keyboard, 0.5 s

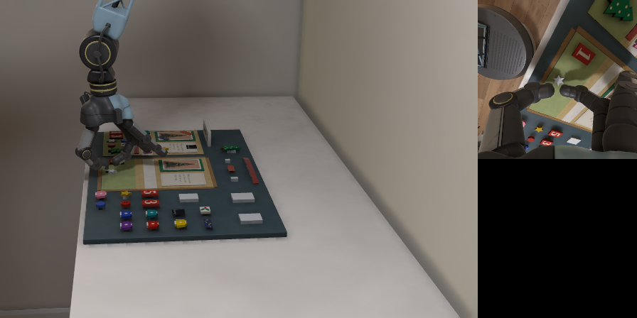R -277 656 1724, 6 100 4, 80 -7 60, 8, tips 0 -17 158, 30 115 165, 0 14 160, -30 122 160. Camera 1542, 1 34 94, 100 -3 0

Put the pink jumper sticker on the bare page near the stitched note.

> d1 r9 s82 e16 z18 thumb 0 -2 1 index 0 4 -2 middle 0 3 0 ring 0 1 -2
